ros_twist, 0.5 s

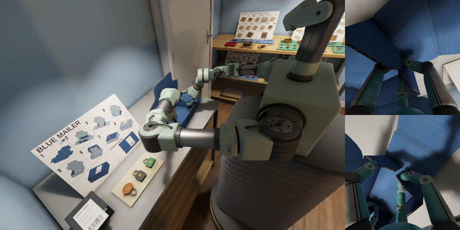R 524 -139 50, 45 4 -89, -89 -6 -45, 37, tips 0 -66 147, 8 0 144, -6 -1 142. L 546 83 23, 22 1 -97, -5 100 0, 0, tips 0 7 145, 3 -6 145, -6 -5 144. Base. Camera 94 581 677, 48 -59 -65, -84 -53 -13

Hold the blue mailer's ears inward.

right_twist: {linear: {x: 0.001, y: 0.000, z: -0.008}, angular: {x: 0.00, y: 0.10, z: 0.00}}
right_gripper: {position: 0.024}
right_thumb: {thumb_x: 0.000, thumb_y: 0.005, thumb_z: 0.001}
right_index: {index_x: 0.000, index_y: 0.000, index_z: 0.000}
right_middle: {middle_x: 0.000, middle_y: 0.000, middle_z: 0.000}
left_twist: {linear: {x: 0.000, y: 0.000, z: 0.006}, angular: {x: 0.00, y: 0.00, z: 0.02}}
left_gripper: {position: 0.036}
left_thumb: {thumb_x: 0.000, thumb_y: 0.000, thumb_z: 0.000}
left_index: {index_x: 0.000, index_y: 0.000, index_z: 0.000}
left_middle: {middle_x: 0.000, middle_y: 0.000, middle_z: 0.000}
cmd_vel: {linear: {x: 0.000, y: 0.000}, angular: {z: 0.000}}
